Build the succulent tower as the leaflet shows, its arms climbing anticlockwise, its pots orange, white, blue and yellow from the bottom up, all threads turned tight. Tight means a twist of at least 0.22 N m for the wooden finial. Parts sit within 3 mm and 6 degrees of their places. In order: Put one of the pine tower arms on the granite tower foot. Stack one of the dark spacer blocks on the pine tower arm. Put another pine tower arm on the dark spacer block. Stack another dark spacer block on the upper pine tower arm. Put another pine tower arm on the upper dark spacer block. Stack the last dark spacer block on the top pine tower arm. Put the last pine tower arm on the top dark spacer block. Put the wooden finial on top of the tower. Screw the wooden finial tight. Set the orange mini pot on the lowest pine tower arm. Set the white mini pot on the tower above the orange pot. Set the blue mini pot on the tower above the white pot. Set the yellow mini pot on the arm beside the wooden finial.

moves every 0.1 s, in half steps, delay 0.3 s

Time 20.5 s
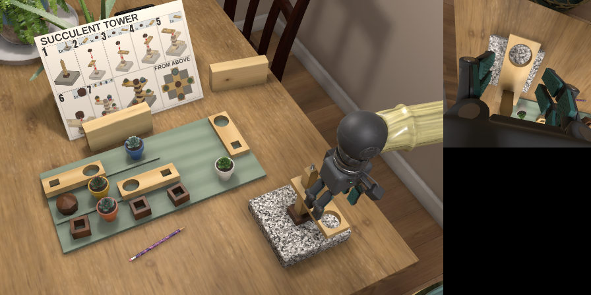C551 R564728395498600505410500457078e685660403

R500528500
R500520500
R498514499
R498508499
hold
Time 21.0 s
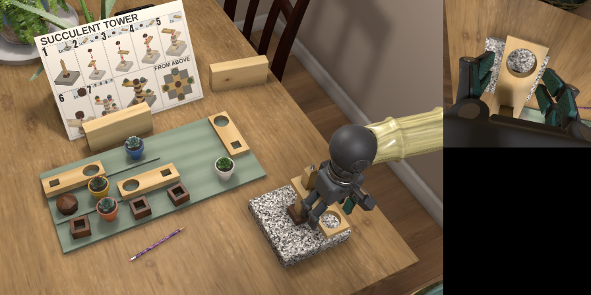C551 R564738396499600504409501458078e683664405

hold
R500498500500500500460
R500498500500500500460
R500500500500500500460
R499500497500500500460
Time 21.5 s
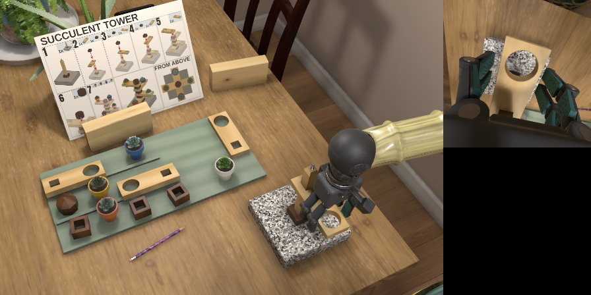C551 R564739396499600504409501458078e683664405

R498500499500500500490
R500500500500500500490
R500500500500500500490
hold
hold
hold
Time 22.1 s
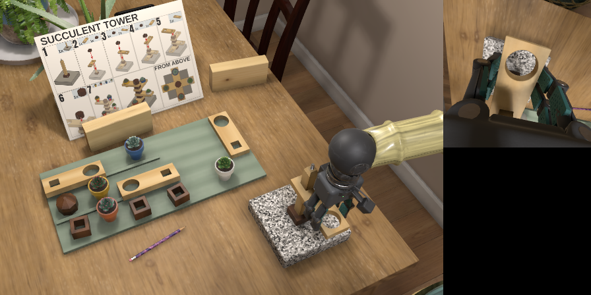C551 R564739396499600504409501458058e683664405

hold
R498496499496500498500
R498496499493500496500
R500502500495500497500
R500510500
R500514500
R500516500
R498516499
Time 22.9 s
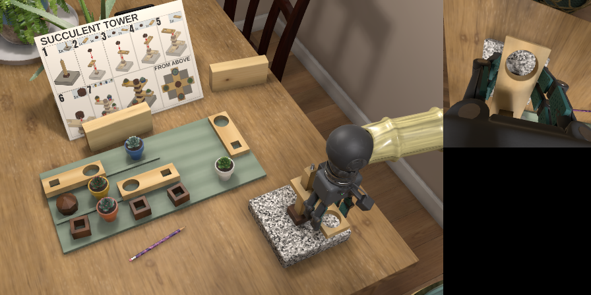C551 R564739396501600500409500458058e682664406

R499512497
R500506500
hold
hold
R498516499
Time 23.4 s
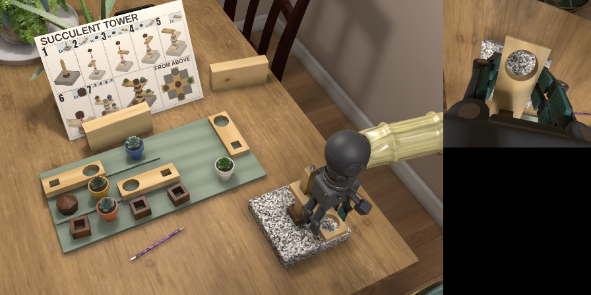C551 R564743396501600500409501458058e682666406

R498536499
R500546500e496526507
R500546500
R500544500
R498542499
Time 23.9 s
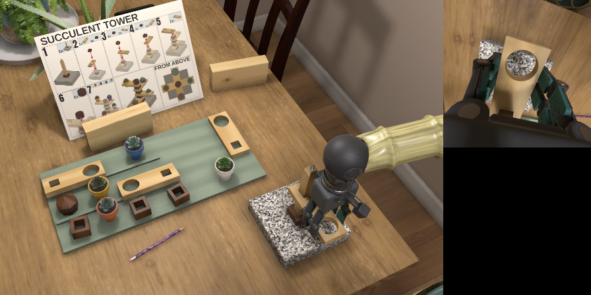C551 R564749396501600500409501458058e681669408

R498534499
R500526500
R500518500499500502500
R498514499
R500508500
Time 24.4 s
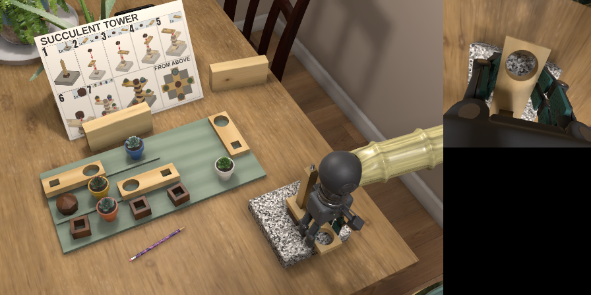C551 R564760396501600500409501458058e679673409

hold
hold
R500500500500500500500
hold
hold
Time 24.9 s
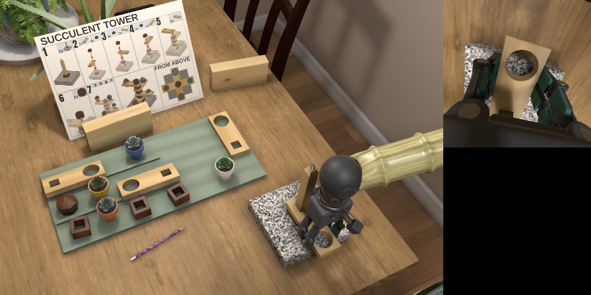C551 R564762396499600500409499458058e680674409

hold
R498500499500500500513
hold
hold
hold
hold
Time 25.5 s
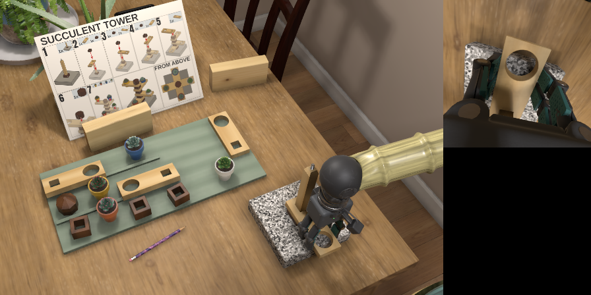C551 R564762396499600500409499458068e680674409

hold
R500480500499500497500
R500460500
R498448499
R498444499
R498442499
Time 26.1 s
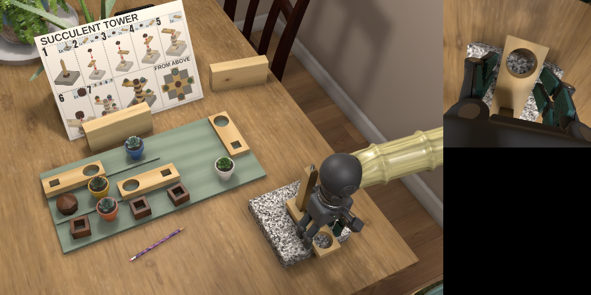C551 R564758396500600500409500458071e680671408

R498444499498502499500
R492440498498504499500e495482497
R481436498496506498500
R459442493490514497500
R440454491487522496500
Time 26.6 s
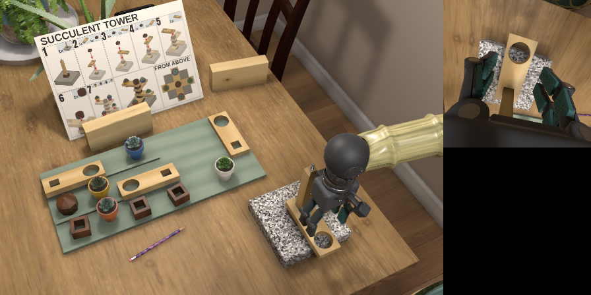C551 R563742396500600499409500459071e681665407

R425472490485528495500
R419490487482530496496
R419502492481532498500
R423508498481532498492
R425512503480532499500
